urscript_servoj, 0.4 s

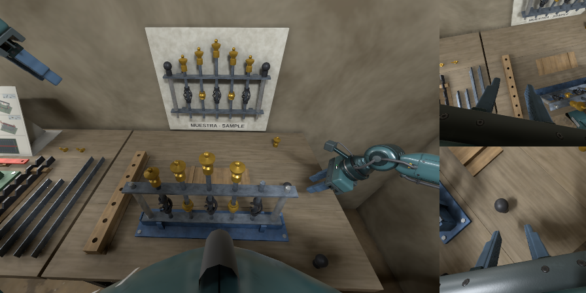R joints 78 75 -102 104 -82 44 -37, 443 -314 81, 24 40 -89, 86 -52 0, 41. L joints 123 70 -94 93 -77 91 -1, 487 374 425, 39 -18 -90, -45 -89 -1, 44. Torso joints 433. Base. Head 0 43. Camera 112 -2 566, 73 0 -69, 0 -100 0
servoj([1.3607, 1.3060, -1.7849, 1.8191, -1.4292, 0.7706, -0.6515]) # right
rq_move(160) # right
servoj([2.1464, 1.2160, -1.6413, 1.6193, -1.3372, 1.5824, -0.0178]) # left
rq_move(153) # left
set_torso([0.433])
set_base([0.000, 0.000, 0.0000])
set_head([-0.0019, 0.7551])

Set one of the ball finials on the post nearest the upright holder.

servoj([1.3589, 1.3075, -1.7847, 1.8161, -1.4236, 0.7692, -0.6592]) # right
servoj([2.1481, 1.2129, -1.6409, 1.6222, -1.3377, 1.5835, -0.0123]) # left
set_base([0.001, 0.034, 0.0017])
